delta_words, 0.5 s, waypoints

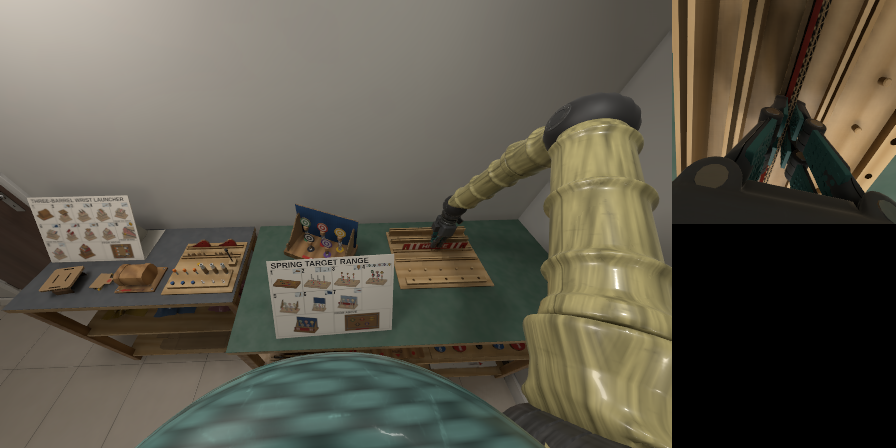R 463 802 665, 0 100 1, 3 1 -100, 5. Base. Camera 1665, 0 71 70, 100 0 0

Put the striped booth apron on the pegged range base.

R left 25 up 153 near 91 cw 9 close 5 B500500500
